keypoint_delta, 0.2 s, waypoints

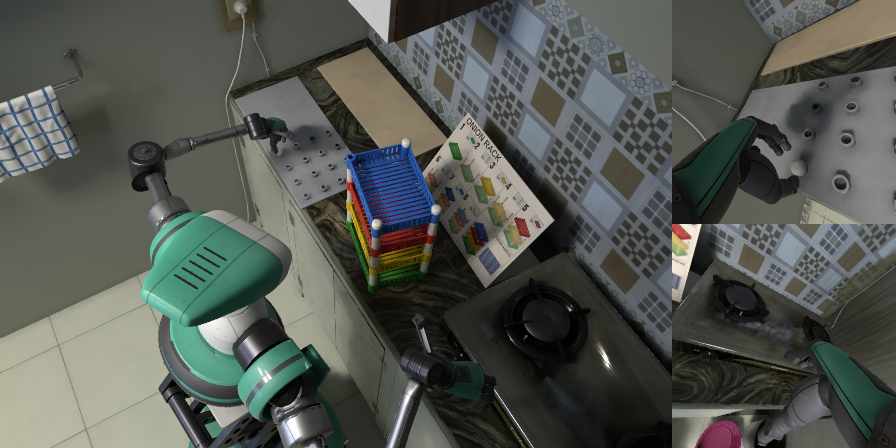R 247 1296 421, 0 100 1, 99 0 10, 96, tips 15 -12 123, 21 106 124, 4 106 125, -13 107 122, -28 104 102. L -208 1524 1298, 0 100 1, -30 1 -95, 36, tips 15 -21 124, 23 -72 126, 7 -72 125, -10 -40 66, -21 -39 60. Base. Camera 2438, -1 84 54, 100 1 0

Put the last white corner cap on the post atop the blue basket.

R500500500 L500524501501501506497501493t501494499i500503499m500502500r500500500l500500499 B500500500
